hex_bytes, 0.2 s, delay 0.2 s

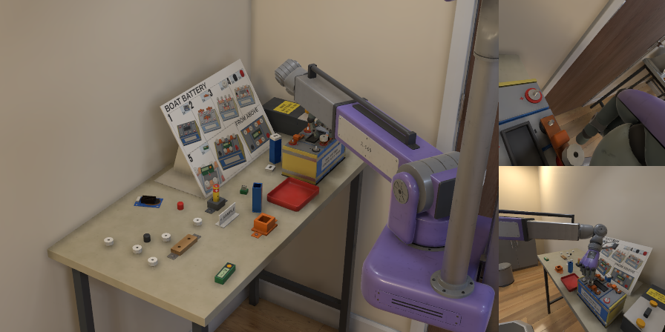R 229 1106 2090, 0 100 0, 100 0 -5, 9, tips 14 27 122, 16 69 123, 7 32 72, -7 28 66, -17 30 58. Base. Camera 1245, 0 50 86, 100 0 0

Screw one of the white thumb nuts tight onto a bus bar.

8037FC7FB7F580D283E058008008008008008007FA81782480180F8297F980581C800800800
